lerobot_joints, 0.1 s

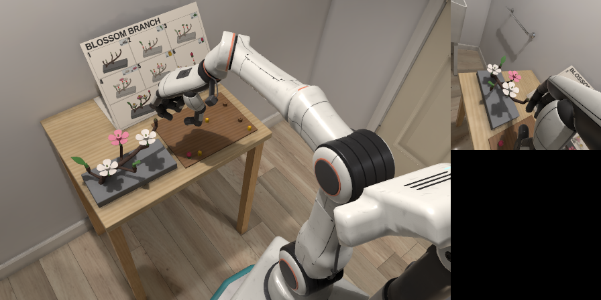R joints 27 -3 108 18 62 -80, 557 -125 183, 1 1 -100, 94 34 1, 17, tips 24 40 155, 24 93 157, 9 62 104, -14 57 93, -30 56 83. Torso joints 346. Base. Camera 44 412 997, 34 -52 -79, -80 -59 4
{"j1.pos": 27.2, "j2.pos": -3.3, "j3.pos": 108.4, "j4.pos": 17.8, "j5.pos": 62.3, "j6.pos": -79.8, "grip.pos": 12, "thumb_x.pos": 23.9, "thumb_y.pos": 39.9, "thumb_z.pos": 154.7, "index_x.pos": 24.4, "index_y.pos": 93.5, "index_z.pos": 156.6, "middle_x.pos": 8.8, "middle_y.pos": 62.5, "middle_z.pos": 103.9, "ring_x.pos": -13.8, "ring_y.pos": 57.0, "ring_z.pos": 93.1, "little_x.pos": -30.2, "little_y.pos": 56.4, "little_z.pos": 83.5, "t1.pos": 345.8, "forward.pos": 0.0, "left.pos": 0.0, "turn_left.pos": 0.0}

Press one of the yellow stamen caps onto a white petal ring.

{"j1.pos": 29.7, "j2.pos": -4.1, "j3.pos": 115.4, "j4.pos": 21.1, "j5.pos": 53.0, "j6.pos": -76.5, "grip.pos": 12, "thumb_x.pos": 24.0, "thumb_y.pos": 40.0, "thumb_z.pos": 154.8, "index_x.pos": 23.8, "index_y.pos": 93.0, "index_z.pos": 156.4, "middle_x.pos": 8.9, "middle_y.pos": 61.7, "middle_z.pos": 105.2, "ring_x.pos": -13.9, "ring_y.pos": 57.2, "ring_z.pos": 93.2, "little_x.pos": -30.1, "little_y.pos": 55.6, "little_z.pos": 84.4, "t1.pos": 345.7, "forward.pos": 0.0, "left.pos": -0.1, "turn_left.pos": 0.0}
